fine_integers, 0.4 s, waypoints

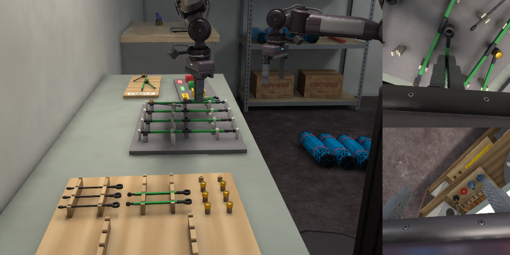R 352 -149 81, 0 0 -100, 0 100 0, 110. L 428 192 70, 0 0 -100, 88 -48 0, 4. Base. Camera -298 1131 412, 59 -73 -35, -78 -63 0
35192,-14927,8072,0,-31393,16,11000,42773,19181,7017,-27001,-16021,20,375,0,0,0

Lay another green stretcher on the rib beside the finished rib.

35160,-14878,8098,1,-31405,14,11000,42863,19123,5945,-27076,-15865,22,19,1,-5,2
